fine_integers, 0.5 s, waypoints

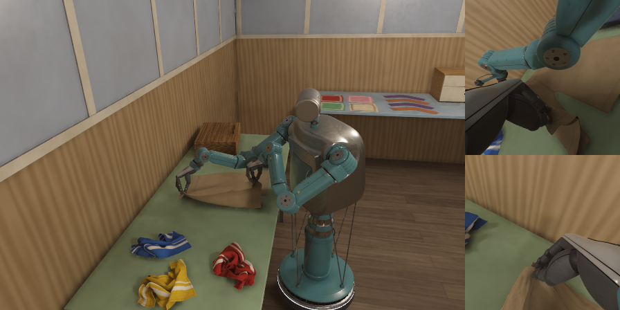R 735 -196 98, 18 38 -91, 90 -44 0, 0, tips 15 36 125, 22 49 125, 5 49 124. L 370 -92 144, 5 6 -100, -70 72 1, 0, tips 14 -36 125, 21 -49 125, 4 -51 126. Base. Camera 953 1373 1040, -28 -86 -43, -95 32 -3
73456,-19591,9783,-24260,-15199,-5271,0,1476,3596,12465,2181,4917,12531,539,4949,12385,36983,-9187,14390,-11551,28432,565,0,1412,-3588,12484,2100,-4902,12523,432,-5060,12560,0,0,0

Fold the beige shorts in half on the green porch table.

73437,-19801,9843,-24261,-15191,-5310,0,2082,7539,10315,1730,2322,11063,502,3960,11809,36935,-9291,14361,-11540,28430,587,0,2033,-7641,10345,1804,-2393,11114,511,-3679,11763,-4701,-7791,120
